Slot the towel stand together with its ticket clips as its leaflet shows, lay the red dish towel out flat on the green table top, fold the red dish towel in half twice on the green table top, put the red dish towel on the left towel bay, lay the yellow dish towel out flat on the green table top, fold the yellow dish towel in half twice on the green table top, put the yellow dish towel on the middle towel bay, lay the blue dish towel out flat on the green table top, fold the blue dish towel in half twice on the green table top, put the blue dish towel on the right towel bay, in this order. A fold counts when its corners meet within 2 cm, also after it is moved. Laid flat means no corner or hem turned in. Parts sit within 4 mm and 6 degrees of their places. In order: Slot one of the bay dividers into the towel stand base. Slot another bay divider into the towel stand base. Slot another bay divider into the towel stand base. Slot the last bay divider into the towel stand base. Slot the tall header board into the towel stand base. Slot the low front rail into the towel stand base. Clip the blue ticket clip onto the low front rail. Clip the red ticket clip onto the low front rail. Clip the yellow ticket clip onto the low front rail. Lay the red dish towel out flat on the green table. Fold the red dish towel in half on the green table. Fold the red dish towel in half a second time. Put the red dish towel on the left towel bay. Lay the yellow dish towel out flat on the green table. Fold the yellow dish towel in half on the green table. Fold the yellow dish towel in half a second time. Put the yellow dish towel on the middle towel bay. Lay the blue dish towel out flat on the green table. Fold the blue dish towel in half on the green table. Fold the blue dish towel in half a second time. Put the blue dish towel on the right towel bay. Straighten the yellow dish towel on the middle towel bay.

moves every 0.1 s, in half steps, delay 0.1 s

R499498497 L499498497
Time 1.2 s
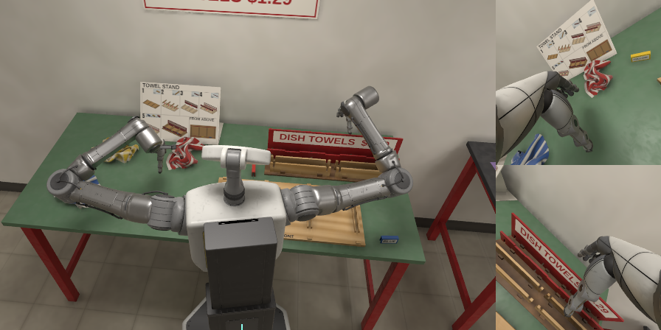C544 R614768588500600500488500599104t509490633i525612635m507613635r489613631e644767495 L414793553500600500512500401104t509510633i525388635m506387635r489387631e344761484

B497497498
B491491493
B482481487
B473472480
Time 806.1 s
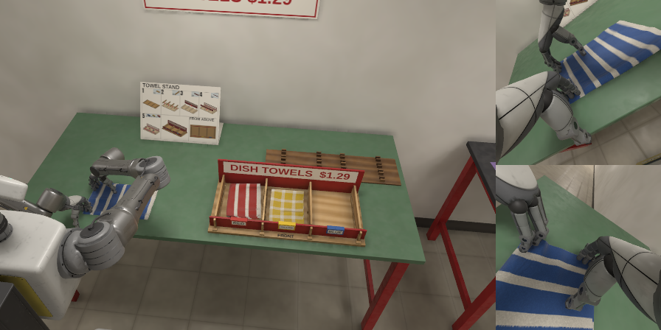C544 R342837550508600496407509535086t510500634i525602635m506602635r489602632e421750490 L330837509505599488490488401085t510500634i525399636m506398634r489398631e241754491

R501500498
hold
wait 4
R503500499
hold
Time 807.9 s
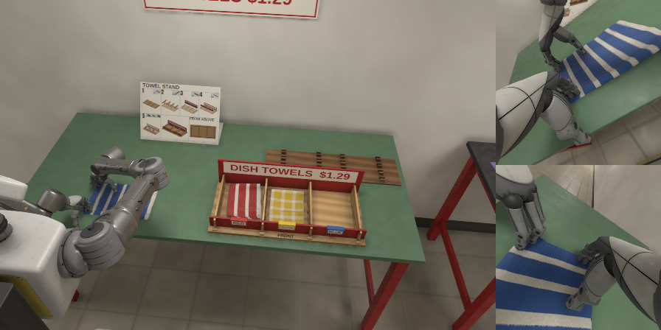C544 R343838551508600497407508535086t510500634i525602635m507601635r489602632e420751490 L330837509505599488490488401085t510500634i525399636m506398634r489398631e241754491

R504500505
R502500504
R501500503
hold
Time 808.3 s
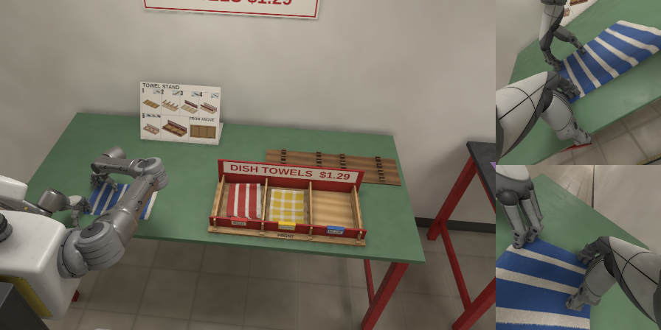C544 R343838553508600497407508535086t510500634i525602635m507601635r489602632e420751490 L330837509505599488490488401085t510500634i525399636m506398634r489398631e241754491

hold
hold
R501496498 L500508496
R501494498 L499506497
R501490498 L499500497
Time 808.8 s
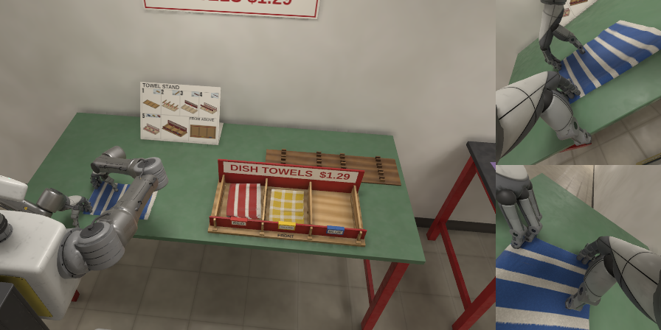C544 R343837553508600497407508535086t510500634i525602635m507601635r489602632e420751490 L330837509505599488490488401085t510500634i525399636m506397634r489398631e241754491

R502484497 L499494497
R508480493 L502488501497500501500
R518480492502498501500 L502484504
R533482487502494504500e532488496 L506484510502500501500
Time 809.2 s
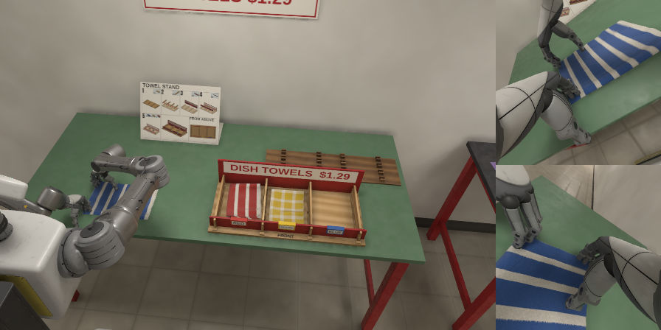C544 R344835553508600497407509535086t510500634i525602635m506602635r489602632e421749490 L330836510505599486490487401085t510500634i525399636m506398635r489398631e241752492

R548484481502492504500 L506486517503502502500
R559486478502490504500 L508486523505502503500
R562488476500490504500 L509488528505502503500
R562490473500488504500 L509492537508502502500
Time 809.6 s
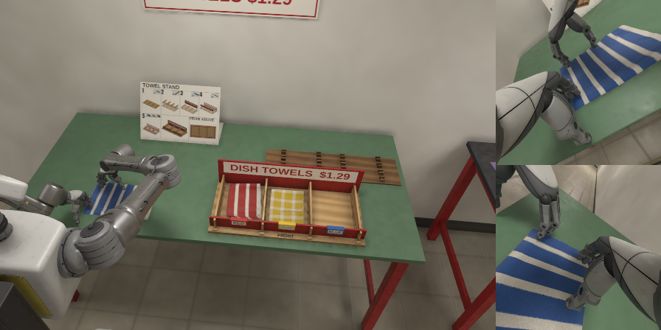C544 R354832550505600499404505529086t510500634i525602635m506602635r489602632e432746488 L331833514503599489489489401085t510500634i525399636m506398635r489398631e242750493

R559494469500488504500 L510496547508500502500e518490513
R555498469500490504500 L510498554508500502500e524492514
R553500468500490504500 L512500560508500502500e525498512
R550500469500490504500 L512502560508500502500e524500511
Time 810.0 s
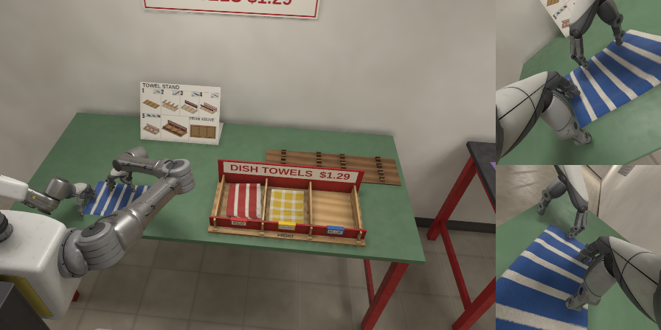C544 R367831544502600500402502521086t510500634i525602635m506602635r489602632e445747483 L333833525501600494488494401085t510500634i525399636m506398635r489398631e245748495

R545504470500490504500 L511504557509500501500e525504509
R537506475501492503500 L510506552509500501500
R532508481 L508508542
R521510484500498500500 L505510528
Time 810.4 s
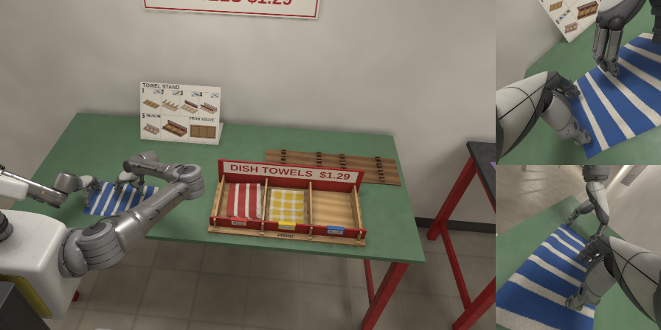C544 R376832539499600501401499514086t510500634i525602635m506602635r489602632e454748477 L335834538500600499488499401085t510500634i525399636m506398635r489398631e250748497

R513512489 L503510518
R508508493 L503508511503500499500
R505504496 L500506507
hold
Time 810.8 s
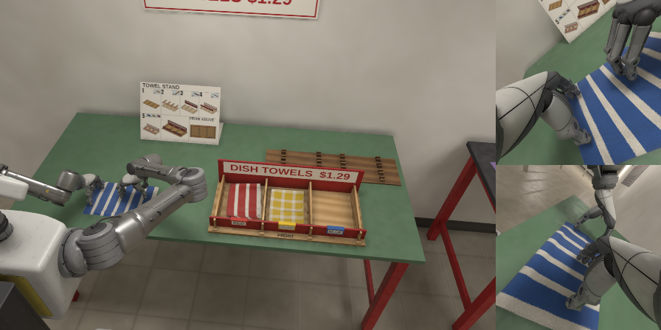C544 R379834538499600501401499514086t510500634i525602635m506602635r489602632e457749475 L336836542500600500488500401085t510500634i525399636m506398635r489398631e252750498

hold
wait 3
R498498496
hold
hold
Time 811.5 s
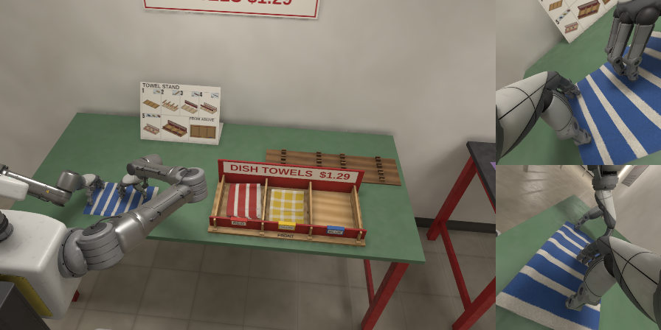C544 R378834537499600501401499514086t510500634i525602635m506602635r489602632e457749475 L336837542500600500488500401085t510500634i525399636m506398635r489398631e252751498

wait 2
R498502499 L501500498
R500506500499498502500e490504506
R501508498e490506506 L498502499
R499508497e491512504 L498502499502500501500
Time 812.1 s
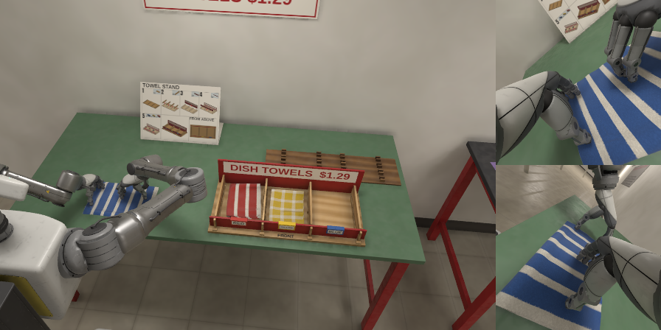C544 R378835538498600500401498513086t510500634i525602635m506602635r489602632e456749476 L336837542500600500488500401085t510500634i525399636m506398635r489398631e252751498

R499508497 L499504497
R501508498 L501504498
R501508498
R499506497
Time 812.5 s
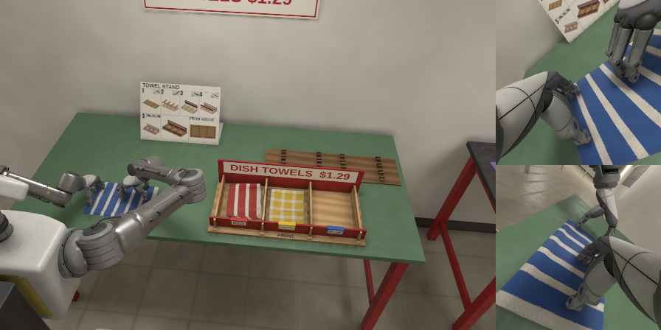C544 R378838538498600500401498513086t510500634i525602635m506602635r489602632e456751476 L336838543500600501488501401085t510500634i525399636m506398635r489398631e252752497

R499502497 L499500497
R499500497
hold
hold
hold
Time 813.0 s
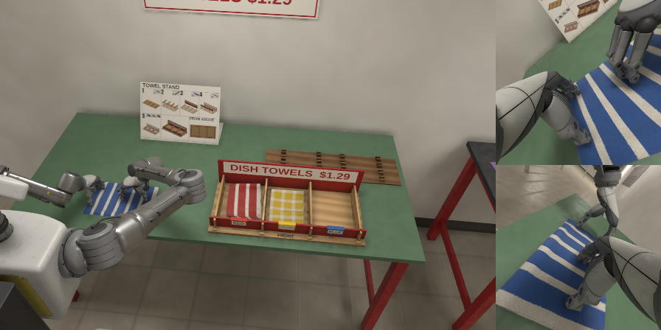C544 R378839538498600500401498513086t510500634i525602635m506602635r489602632e455752476 L335838542500600501488501401085t510500634i525399636m506398635r489398631e252752497

R499500497 L501500498
R499502497 L501502498
R499504497 L499504497
R499504497 L499504497
L499506497
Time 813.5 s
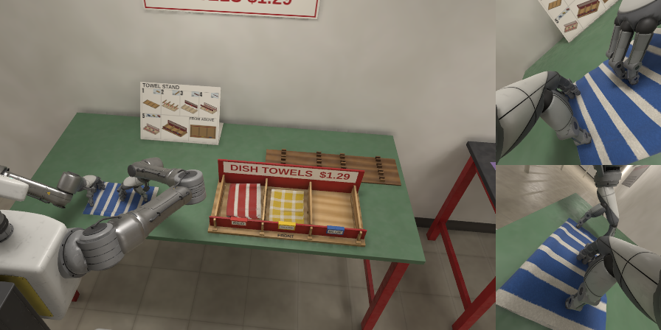C544 R378839538498600500401498513086t510500634i525602635m506601635r489602632e455752476 L336839542500600501488501401085t510500634i525399636m506398635r489398631e253752497

hold
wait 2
L500506500
R500504496500504500500 L501506503500504500500
R500502493500510500500 L500504507500510500500
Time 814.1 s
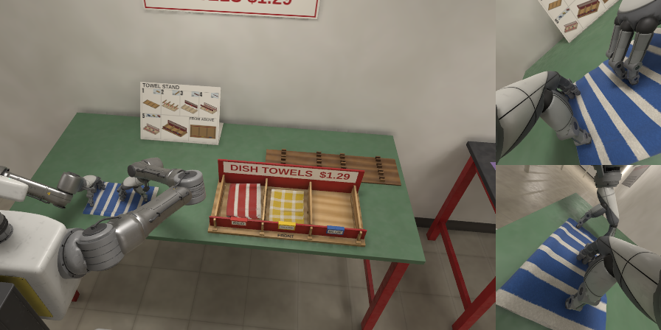C544 R378839538498600501401498513086t510500634i525602635m506601635r489602632e455752476 L336839543500600501488501401086t510500634i525399636m506398635r489398631e253753497

R499502490497514501500 L502504513500514500500
R499502490497520501500 L503504518500518500500
R498502487500522500500 L504504521500522500500
R497504485500524500500 L504504521498524499500
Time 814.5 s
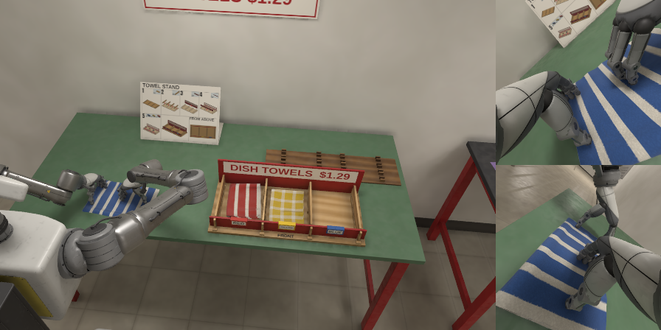C544 R378839536498600500403498525086t510500634i525602635m506602635r489602632e457751475 L336839546500600502477501403086t510501634i525399636m506399635r489398631e252752498

R497502485500524500500 L506502522498524499500
R496504486500524500500 L509502521500524500500
R496504486500524500500 L509502521500524500500
R495504485500524500500 L510502519500524500500
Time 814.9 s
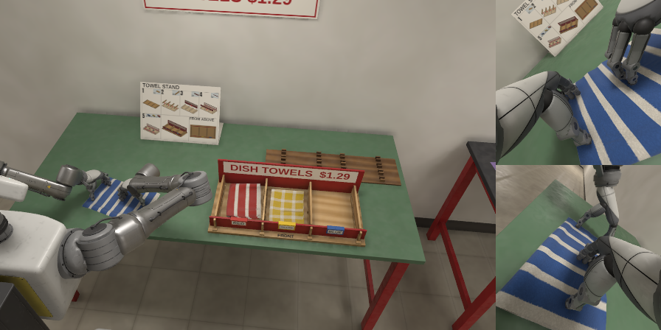C544 R377839534499600501409499541086t510500634i525602635m506602635r489602632e460750473 L338839551500600501460501408086t510501634i525399636m506399635r489398631e253749498

R495504485500524500500 L511502520500524500500
R495504485500524500500 L512502519498524499500
R496504486500524500500 L512502519498524499500
R494506487500526500500 L515502518500524500500
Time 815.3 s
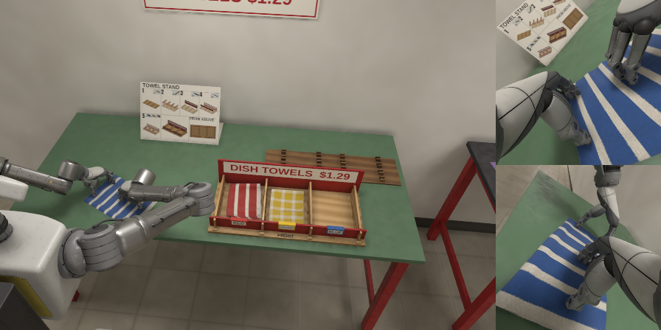C544 R376839531499600501417499556086t510500634i525602635m506602635r489602632e463758467 L340839555500600501445501417085t510501634i525399636m506399635r489398631e255747500

R494504487500526500500 L515502518500524500500
R494504487500524500500 L516502516500524500500
R493504489500524500500 L516502516500524500500
R490504490500524500500 L517502514500524500500
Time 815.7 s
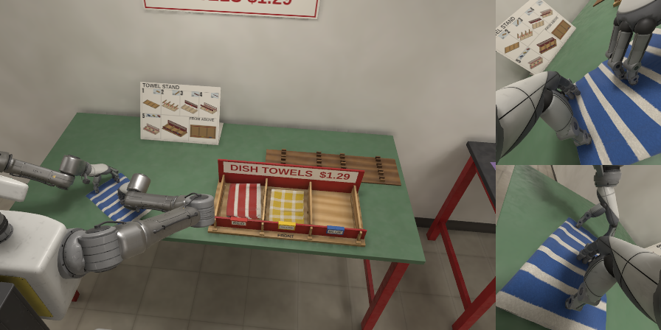C544 R375839529499600501429498570086t510500634i525602635m506602635r489602632e464768462 L344839559500600501431501428085t510501634i525399636m506399635r489398631e259743502

R490504490500524500500 L517502514500524500500
R492506491500524500500 L518502513498524499500
R490506490500524500500 L520502514498524499500
R490504490500524500500 L521502512500524500500
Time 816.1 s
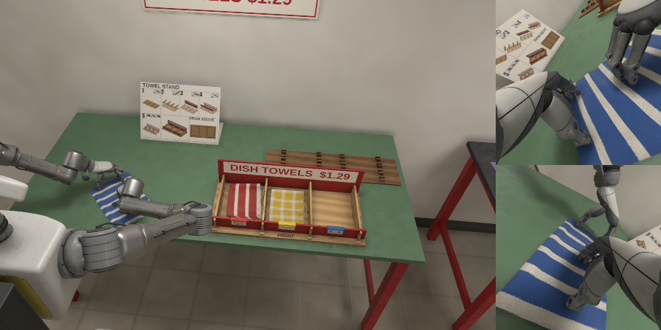C544 R373839528499600502442498581086t510500634i525602635m506602635r489602632e462775459 L347839562501600501419501441086t510501634i525399636m506399635r489398631e268738505

R490504490500524500500 L520502509500524500500
R491506492500524500500 L520502509500524500500
R489504491500526500500 L521502507500524500500
R489504491500526500500 L523502508500524500500
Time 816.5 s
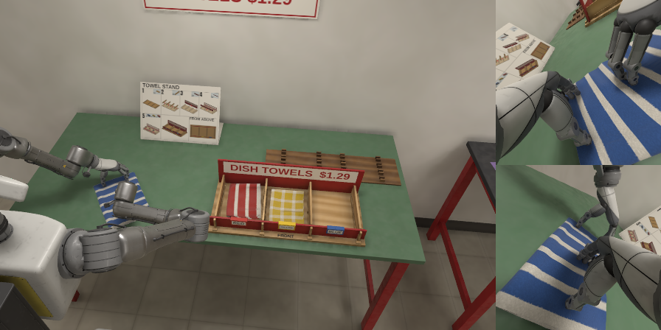C544 R371839526500600502457498590087t510500634i525602635m506602635r489602632e458782457 L352839565501600500410502456086t510501634i525399636m506399635r489398631e281731507

R488504493500524500500 L522500506500524500500
R488504493500524500500 L523500504500524500500
R488504493500524500500 L523502504500524500500
R487504495500524500500 L524500502500524500500
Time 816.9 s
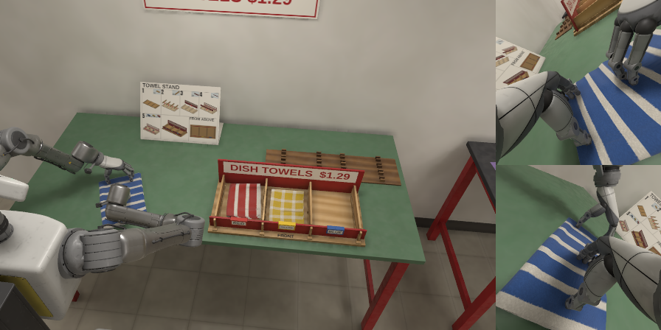C544 R369839525500600502474498597086t510500634i525602635m506602635r489602632e453788456 L357839567502600500404502472086t510501634i525399636m506399635r489398631e294730508

R487504495500524500500 L523502500500524500500
R487504495500524500500 L523502500500524500500
R486504497500524500500 L522502499500524500500
R486504497500524500500 L523502497500524500500
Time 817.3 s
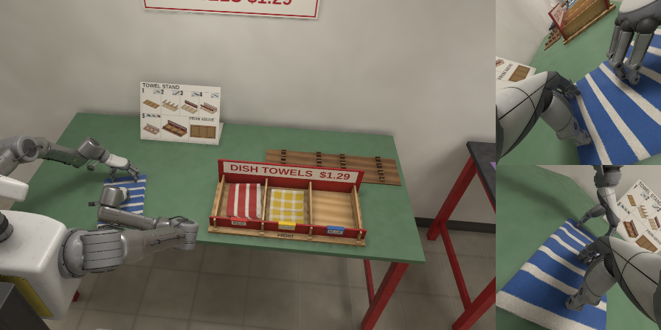C544 R366839525500600502491498600086t510500634i525602635m506602635r489602632e447793455 L362839568501600500401501490086t510501634i525399636m506399635r489398631e300737506

R488504498498524499500 L523502497500524500500
R489504496498524499500 L520502493500522500500
R489504491500520500500 L517502487500520500500
R492504491500514500500 L509502484500512500500
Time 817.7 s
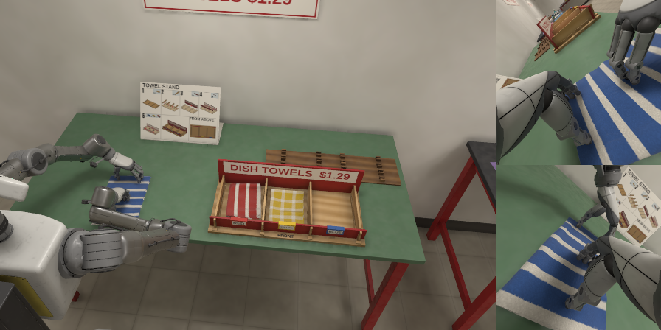C544 R364839524500600501508499600086t510500634i525602635m506603635r489602632e440797456 L367839568501600500400501506086t510501634i525399636m506399635r489398631e305750503

L503502486
hold
hold
hold
R499504497 L496502491
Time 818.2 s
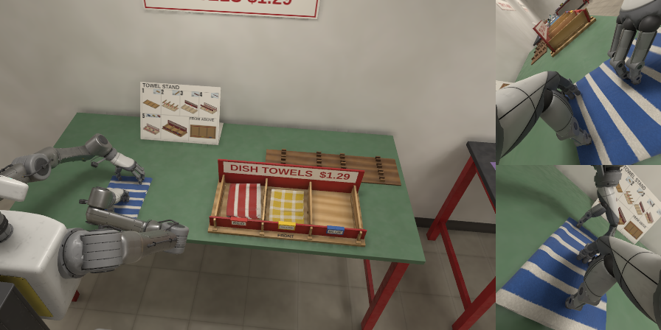C544 R363839524500600501512499599086t510501634i525602635m506603635r489602632e438798455 L368839567501600500400501510086t510501634i525399636m506399635r489398631e307755501

R499504495500502500500 L496502486499502502500
R498504487 L497502482
R497504482 L495502476
R497504477 L494500471
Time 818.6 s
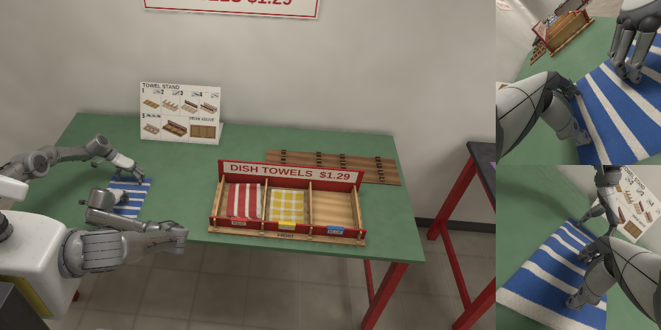C544 R363839522500600501513499599086t510501634i525602635m506603635r489602632e437799455 L368839566501600500401501511086t510501634i525399636m506399635r489398631e306753502

R496504475 L493502468
R495504472500502500500 L493502468500502500500
R495504472 L495502469
R495504472 L496502470
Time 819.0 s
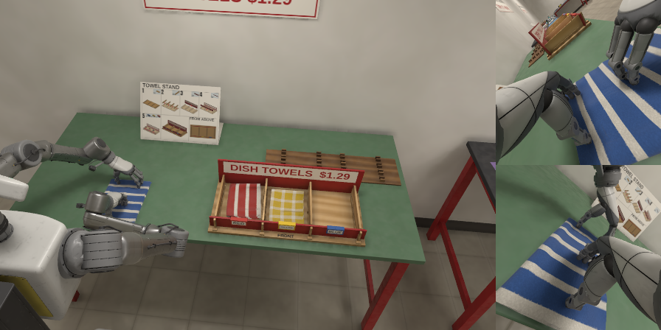C544 R362839518500600501513499599086t510501634i525602635m506603635r489602632e437800453 L367839561501600500401501511086t510500634i525398636m506398635r489398631e301744505

R495504472 L496502470
R497504473 L495502472498502499500
R496504475500502500500 L494502474
R496504479 L497504477
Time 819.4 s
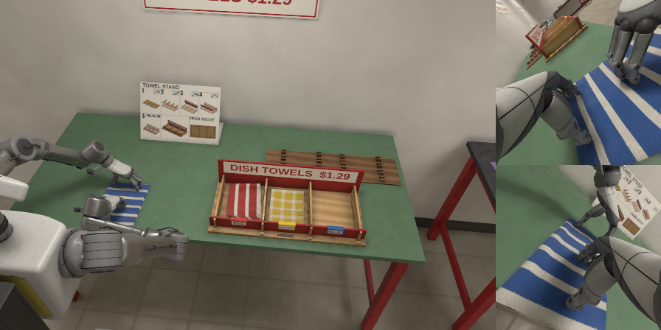C544 R361839512500600501514499599085t510501634i525602635m506603635r489602632e437802450 L367839555502600500401502512086t510500634i525398636m506398635r489398631e297739507

R497504485 L498504483
R499504490
hold
hold
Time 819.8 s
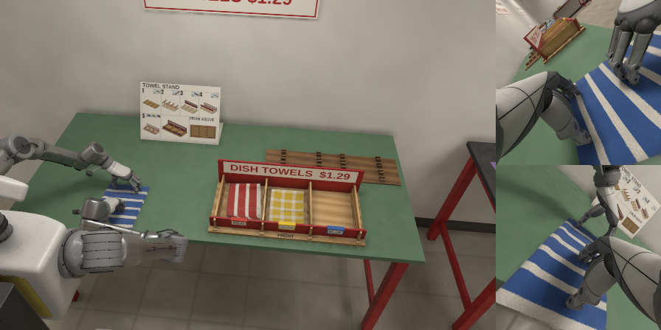C544 R361839510500600501515499599085t510501634i525602635m506603635r489602632e437804449 L367839553501600500401501512086t510501634i525398636m506398635r489398631e295737507

hold
R499500497t499497500i500502500m500501500r500502500 L498498496t500502500i500497500m500497500r500497500
R500496496t499496500m500502500r500503500 L496494495t500503500
R500486496t499496500 L494484494500496500500m501496500e487494502
R501476494500498500500 L491474492500494500500m500499500e477488503
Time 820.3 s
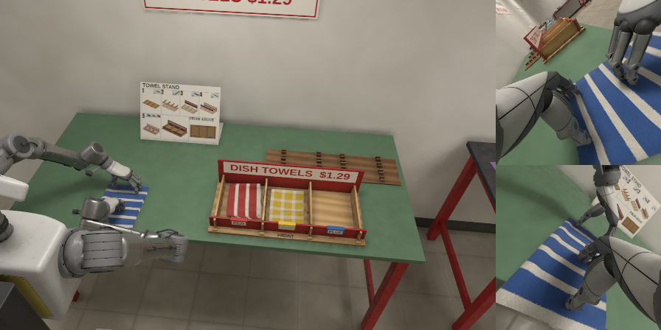C544 R361839510500600501515499599090t510498634i525604635m506604635r489604632e437804449 L366839553501600500401501512091t510503634i525396636m506395635r489395631e295737507

R504474489503498499500t500501500 L485470487500488500500
R510476483504498500500t500501500 L476474482500480500500t500499500m500501500
R515482478503498502500 L468476475500474500500
R519486479503498502500 L463478472499470502500
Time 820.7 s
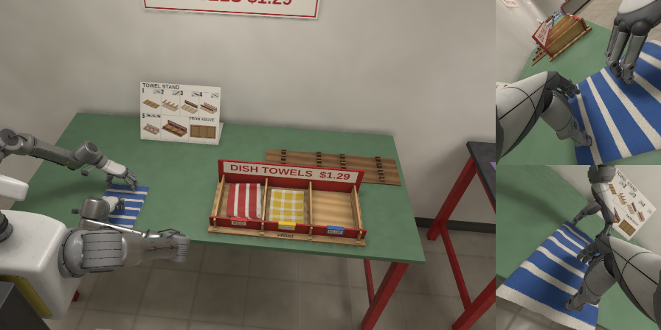C544 R363834507500600503513497599090t510498634i525604635m506605635r489605632e439803448 L362833550501600500400501500091t510503634i525395636m506395635r489395631e287730508

R520488477504498500500 L461480468499468502500
R521490475504498500500 L459482467499466502500
R521492475506500501500 L460482465500466500500
R520492477506500501500e529496482 L461484464500466500500
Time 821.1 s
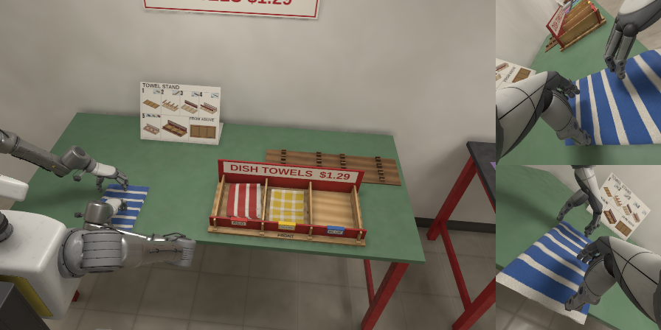C544 R367832504499600506512494599090t510498634i525604635m506605635r489605632e445803444 L355830544500600500402500479091t510502634i525395636m507395635r489395631e273722507

R518492476506498501500 L464488459501466498500
R517496478506498501500 L468492456502466497500
R515498478508500502500 L471496451505466496500
R512500479509500501500 L472498447505466496500
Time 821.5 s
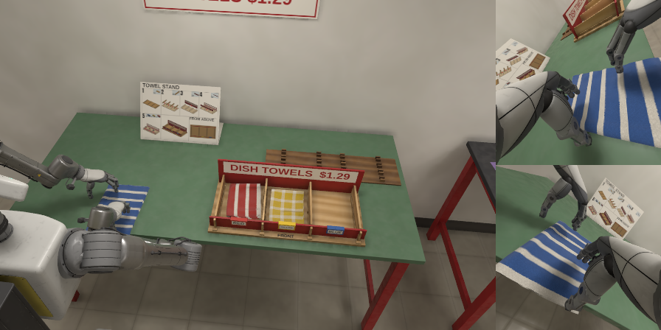C544 R371830499497599512511489599091t510498634i525604635m506605635r489605632e450803439 L347827535502600502413502451091t510502634i525395636m507395635r489395631e259722503

R510502478509500501500 L473498446505468496500
R512502479509500501500 L475500447506468494500
R512502479509500501500 L476500445506466494500
R512502479508500502500 L476502445506466494500
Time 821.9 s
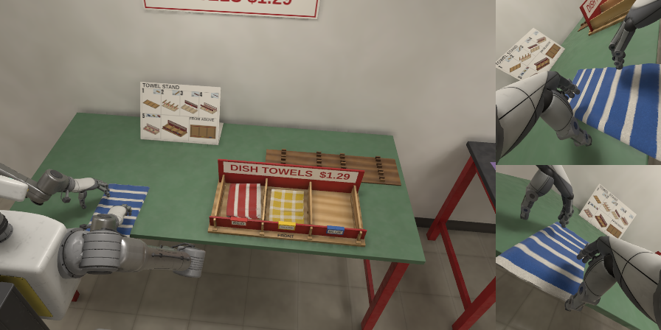C544 R374831495497598518511482598091t510498634i525604635m506605635r489605632e454804433 L341827523505600507428508431091t510502634i525395636m507395635r489395631e246731498

R512502479508500502500 L476502445506468494500
R512502479509500501500e520498477 L476502445506468494500
R510502478511498501500e519496479 L478504446507468495500
R510504478513498501500e520498472 L480506447511470493500
